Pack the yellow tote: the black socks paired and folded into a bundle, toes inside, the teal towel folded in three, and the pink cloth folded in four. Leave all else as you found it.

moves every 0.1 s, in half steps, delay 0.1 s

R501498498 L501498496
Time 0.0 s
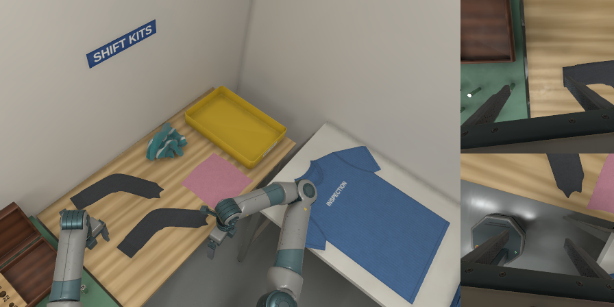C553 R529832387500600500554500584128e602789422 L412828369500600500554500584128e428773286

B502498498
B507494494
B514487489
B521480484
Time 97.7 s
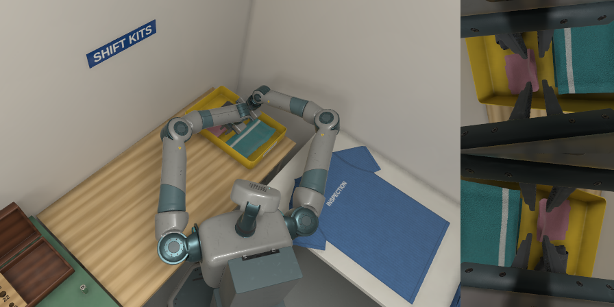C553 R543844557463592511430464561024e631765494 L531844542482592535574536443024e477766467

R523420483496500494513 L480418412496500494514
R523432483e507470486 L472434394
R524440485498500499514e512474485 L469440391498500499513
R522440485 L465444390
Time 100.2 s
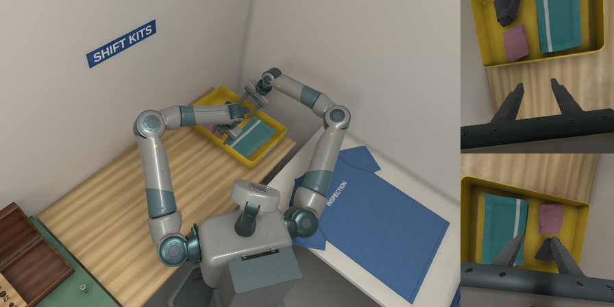C553 R551819552466594507428469562064e636752488 L523819509486594531575531442064e456744453

done
